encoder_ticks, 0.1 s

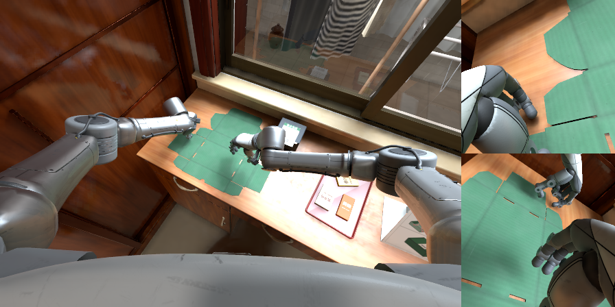R joints 44 33 -83 90 27 -35 37, 582 -29 62, 0 0 -100, 63 77 0, 59, tips 12 13 134, 25 88 135, 6 88 136, -11 89 131. L joints 53 27 -86 52 53 -34 49, 732 208 13, -21 2 -98, -97 12 21, 26, tips 15 -21 122, 17 -80 123, 7 -47 81, -11 -44 72. Torso joints 931. Base. Head 2 58. Camera 128 1 815, 52 2 -85, 4 -100 0
2545,2427,1106,3077,2355,1653,2474,59,12,13,134,25,88,135,6,88,136,-11,89,131,2649,2357,1067,2634,2652,1656,2605,26,15,-21,122,17,-80,123,7,-47,81,-11,-44,72,931,0,0,2048,2071,2709

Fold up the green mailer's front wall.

2545,2427,1105,3076,2357,1654,2473,59,13,13,134,25,88,135,6,87,135,-11,89,131,2624,2385,1076,2701,2571,1639,2674,26,15,-21,122,17,-79,123,6,-47,80,-11,-43,71,931,0,0,2048,2071,2709
